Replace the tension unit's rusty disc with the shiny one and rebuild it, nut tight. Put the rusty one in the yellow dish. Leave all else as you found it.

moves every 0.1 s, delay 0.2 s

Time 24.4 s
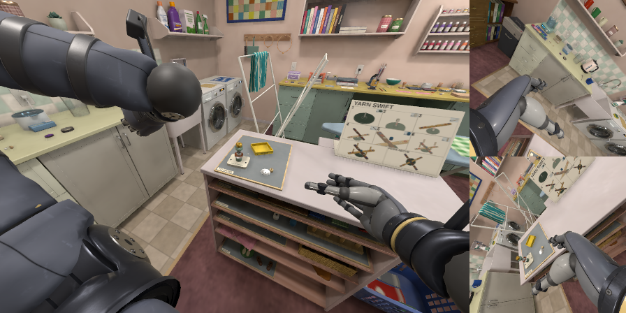C536 R548562310437524574576535554096t515488623i521606624m504606625r487607622l472604602e625573230 L449535350491534594594473519096t515512623i521394624m504394625r487393622l472396602e408496286 E536536

hold
R500498500 L500498500
R500494500e500494500 L500494500e500494500
R500488500e500487500 L500487500e500487500
R500482500e500482500 L500481499e500481500
R500477499e500478501 L500477499e500479499
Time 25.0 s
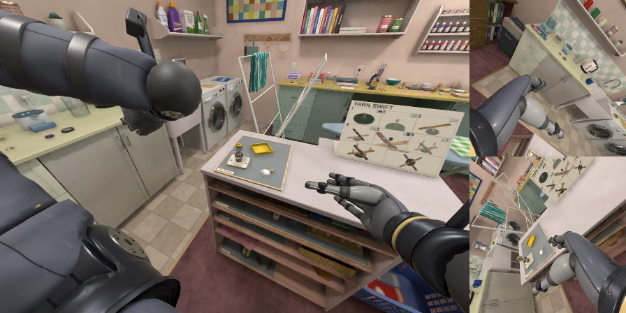C536 R548561310437524574576535554096t515488623i521606624m504606625r487607622l472604602e625574230 L449535350491534594594473519096t515512623i521394624m504394625r487393622l472396602e408497286 E536536

R500473499e500475502 L500474500e499479498
R500476500e500477501 L500476500e499480499
R500479500e500479500 L500479500e500480500
R500480500e500480500 L500480500e500479500
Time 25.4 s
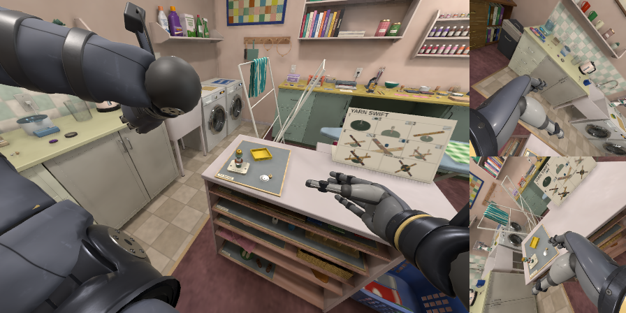C536 R548560310437524574576535554096t515488623i521606624m504606625r487607622l472604602e625573230 L449533350491534594594473519096t515512623i521394624m504394625r487393622l472396602e408497286 E536536

R500479500e500480500 L500480500e500479500
R500480500e500480500 L500481500e500479500
R500481500e500480500 L500481500e500480500
R500480500e500480500 L500480500e500480500
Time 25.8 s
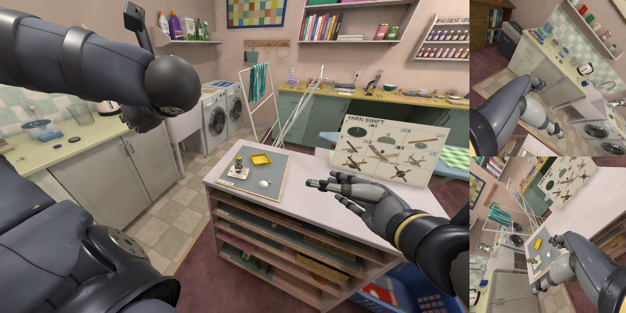C536 R548560310437524574576535554096t515488623i521606624m504606625r487607622l472604602e625573230 L449533350491534594594473519096t515512623i521394624m504394625r487393622l472396602e408497285 E536536

R500479500e500480500 L500479500e500480500
R500480500e500480500 L500480500e500480500
R500482500e500481499 L500481499e500480501
R500480500e500480500 L500480499e500479500
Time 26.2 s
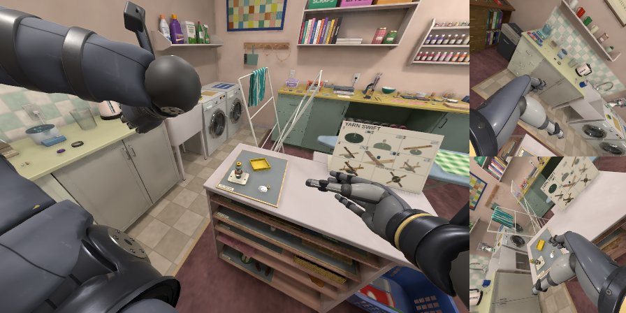C536 R548560310437524574576535554096t515488623i521606624m504606625r487607622l472604602e625573230 L449533350491534594594473519096t515512623i521394624m504394625r487393622l472396602e408497285 E536536

R500479500e500479500 L500479500e500479500
R500480500e500480500 L500481500e500479501
R500485500e500484498 L500485500e501479503
R500491499e500490498 L500491500e501486502
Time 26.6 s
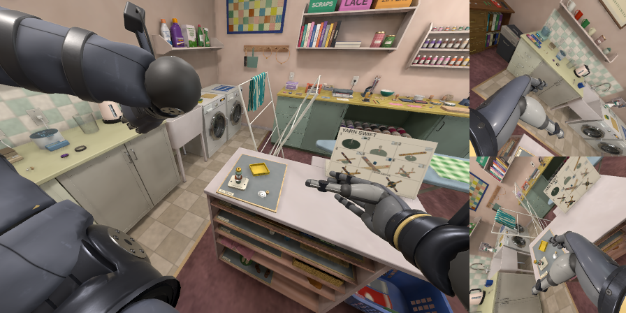C536 R548560310437524574576535554096t515488623i521606624m504606625r487607622l472604602e625573230 L449534350491534594594473519096t515512623i521394624m504394625r487393622l472396602e408497285 E536536

hold
R500500500
hold
hold
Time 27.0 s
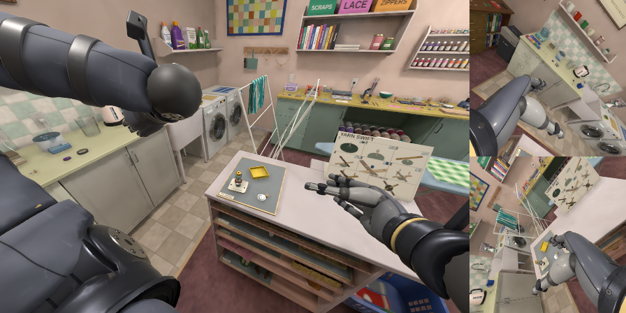C536 R548562310437524574576535554096t515488623i521606624m504606625r487607622l472604602e625573230 L449535350491534594594473519096t515512623i521394624m504394625r487393622l472396602e408496286 E536536

hold
B500500502
B501500508
B502500520
B503500532
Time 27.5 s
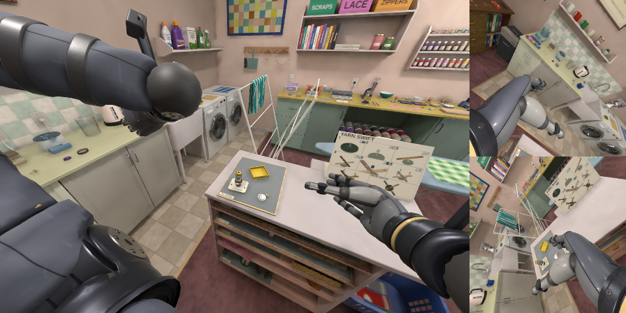C536 R548562310437524574576535554096t515488623i521606624m504606625r487607622l472604602e624573230 L449535350491534594594473519096t515512623i521394624m504394625r487393622l472396602e408496286 E536536

L498500501 B504500543
R498500501 B504500553
L498500500 B505500561
B506500568
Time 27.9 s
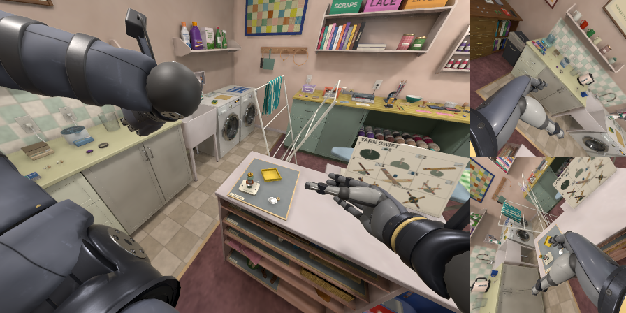C536 R548562310437524574576535554096t515488623i521606624m504606625r487607622l472604602e624573227 L449535350490534594594473519096t515512623i521394624m504394625r487393622l472396602e409496288 E536536

R499499500 B507500573
L500500500 B507501577
B507501578
B507501578
